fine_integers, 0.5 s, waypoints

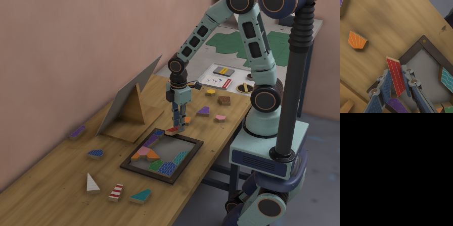R 365 35 72, 0 -1 -100, -87 50 -1, 24. Base. Camera -299 1390 1086, 39 -75 -54, -89 -46 -1
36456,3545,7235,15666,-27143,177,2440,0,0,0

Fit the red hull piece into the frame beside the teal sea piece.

32851,14415,7120,21413,-22906,77,1872,19,17,0
